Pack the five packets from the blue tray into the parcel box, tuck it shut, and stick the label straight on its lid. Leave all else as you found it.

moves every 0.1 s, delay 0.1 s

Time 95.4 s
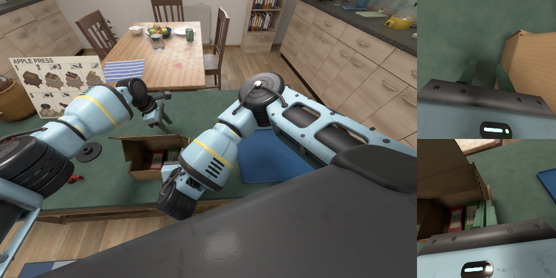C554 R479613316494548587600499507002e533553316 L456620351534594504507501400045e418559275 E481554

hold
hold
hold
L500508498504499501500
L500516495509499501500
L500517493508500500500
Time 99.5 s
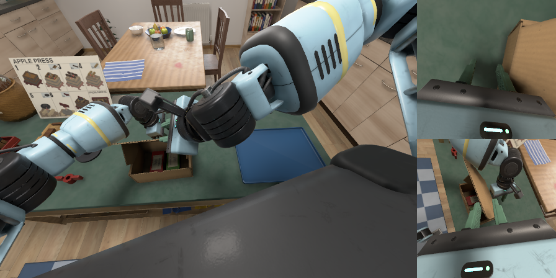C554 R470572307435566537505454589027e571505315 L456629347533593515507513401045e408564269 E481554

R491499497503491503500
R497499499501497501500
hold
hold
R497507497507496501500
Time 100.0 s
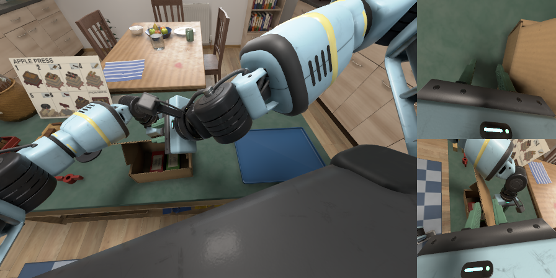C554 R466572306427561531494450586027e572507316 L456629347533593515507513401045e408564269 E481554

R492513494512493501500
R486516498508496501500
R481516505503499501500
R479516509
R480515509
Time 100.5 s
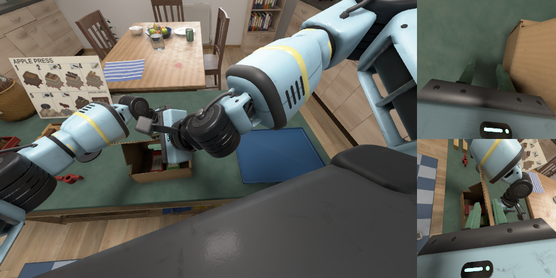C554 R460578306424556533490440579027e565515319 L456629347533593515507513401045e408564270 E481554

R488509505
hold
hold
R501500500500500500493
hold
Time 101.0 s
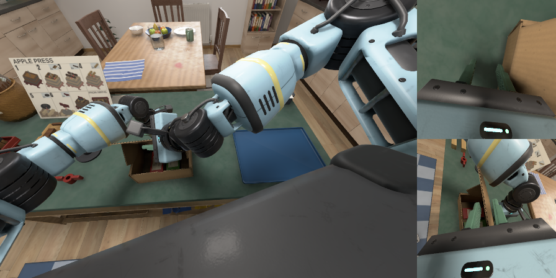C554 R454582308424556533490440579027e560519320 L456629347533593515507513401045e408564270 E481554

R500500500500500500493
hold
R500500500500500500495
hold
R500500500500500500497
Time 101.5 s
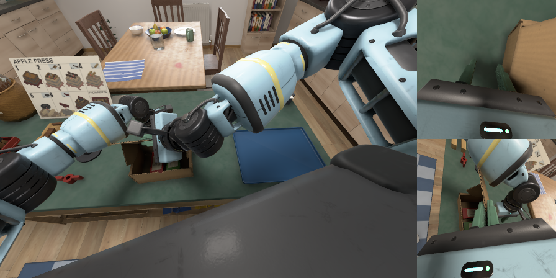C554 R454582308424556533490440579005e560519320 L456629347533593515507513401045e408564269 E481554

hold
hold
hold
R500502499507500501500e494500500 L499500500499499500500
R500504497515500502500 L499499501497498500500
R500505496518500502500 L499499501496498499500
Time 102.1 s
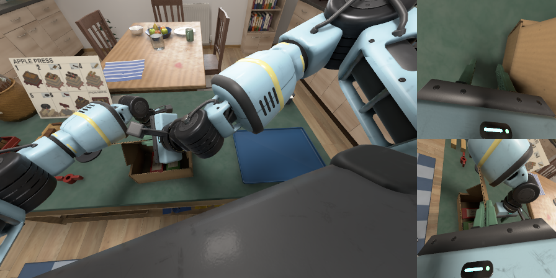C554 R454582308424555535490437577002e559518320 L456629347533593515508513401045e408564269 E481554

R500505497517500502500 L499499501496498499500
R500506498517501503500 L499500501495498500500
R500506498518500503500 L499499501496498500500
R500506498518500503500e479513498
R500506498518500503500
